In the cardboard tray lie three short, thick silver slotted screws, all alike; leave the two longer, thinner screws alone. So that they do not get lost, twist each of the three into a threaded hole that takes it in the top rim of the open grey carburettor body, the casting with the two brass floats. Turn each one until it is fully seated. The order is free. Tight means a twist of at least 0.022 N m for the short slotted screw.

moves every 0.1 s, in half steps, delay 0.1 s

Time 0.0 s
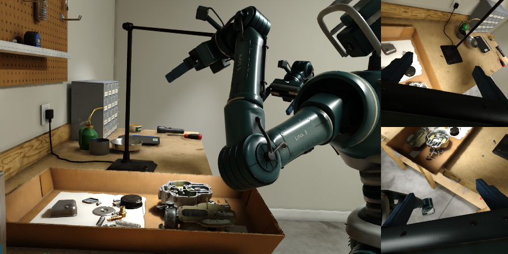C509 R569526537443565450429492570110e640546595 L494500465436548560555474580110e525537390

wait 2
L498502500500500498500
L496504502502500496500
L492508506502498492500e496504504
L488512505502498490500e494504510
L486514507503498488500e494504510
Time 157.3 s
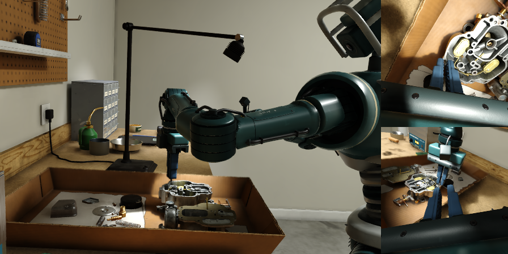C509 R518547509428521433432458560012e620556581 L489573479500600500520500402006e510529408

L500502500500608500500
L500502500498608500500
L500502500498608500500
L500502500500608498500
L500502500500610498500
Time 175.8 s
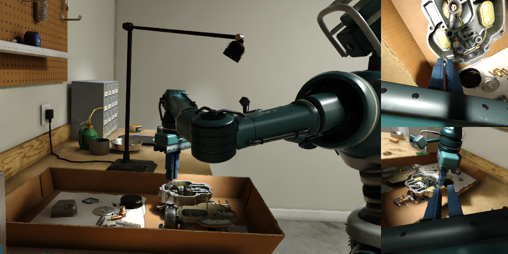C509 R518547509428521434432458560012e620556581 L489574480500600500425500434007e510529408

L500500500500608500500
L500500500500608500500
L500500500498608500500
L500500500498608500500
L500500500500610500500
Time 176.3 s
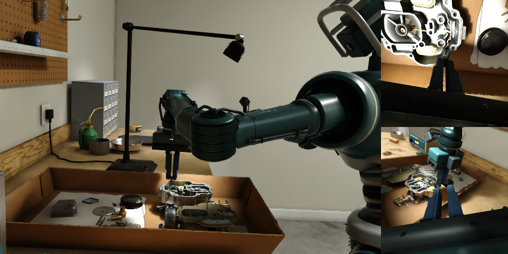C509 R518547509428521433432458560012e620556581 L489574480500600500405500531007e510529408

L500500498500610500500e500492496
L500500500500608500500
L500500500500608500500
L500500500500610500500
L500500500498610500500
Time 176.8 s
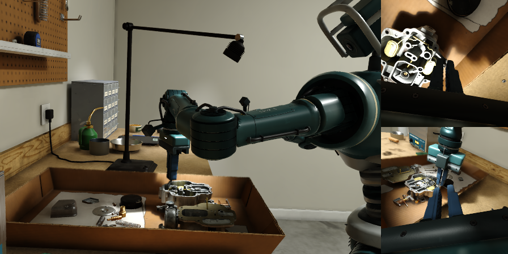C509 R518547509428521433432458560012e620556581 L489574479500600500479500598007e510528408

L500500500498608500500
L500500500500608498500
L500500500500610498500
L500502500500610500500
L500502500500600500500e500494498
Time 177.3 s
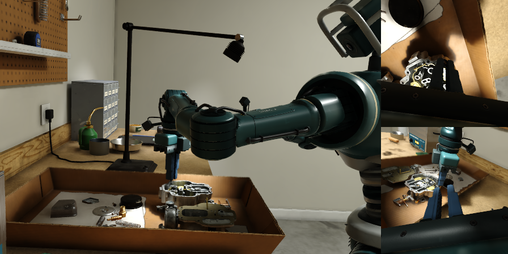C509 R518547509428521433432457560012e620556581 L489574479500600500573500568007e510528408

L500500500500562500500
L500500500500522500500
hold
hold
L500500500500452500506
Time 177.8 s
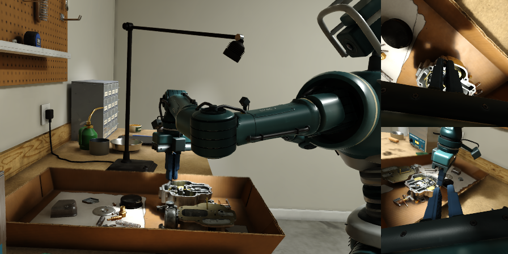C509 R518547509428521433432458560012e620556581 L489574479500600500589500545007e510528408

L500500500500406500500
L500500500500392500500
L500500500500392500500
L500500500500392500500
L500500500500392502500e500496498
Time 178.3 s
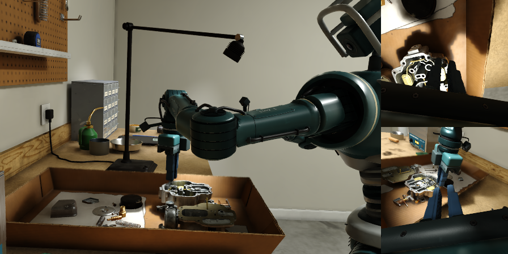C509 R518547509428521433432458560012e620556581 L489574479500600500514500599013e510529408

L500500500500390502500
L500500500500390500500
L500500500500392500500
L500500502500392500500
L500500502500390500500
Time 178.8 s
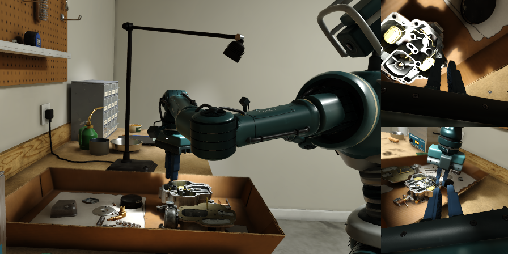C509 R518547509428521433432458560012e620556581 L489574480500600500422500562013e510529408

L500500500500390500500
L500500498500392502500
L500500500500392502500e500496498
L500500500500390500500
L500500500502390500500
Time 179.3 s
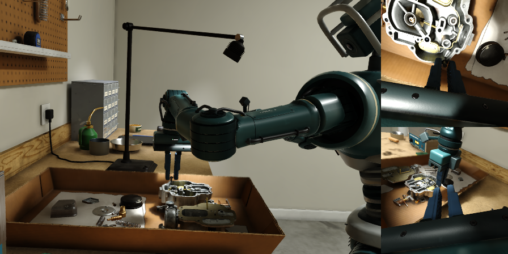C509 R518547509428521433432457560012e620556581 L489574479500600500407500463013e510529408

L500502500500392500500
L500500500500392500500
L500500500500392500500
L500500500500390500500
L500500500500390502500e500496498
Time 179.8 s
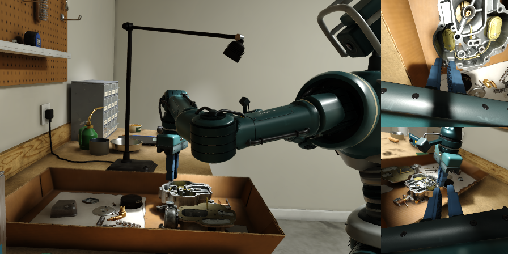C509 R518547509428521433432458560012e620556581 L489574479500600500484500401013e510530409

L500500500500390502500
L500498500502392500500
L500500500502392500500
L500500500500390500500
L500500500500392500497
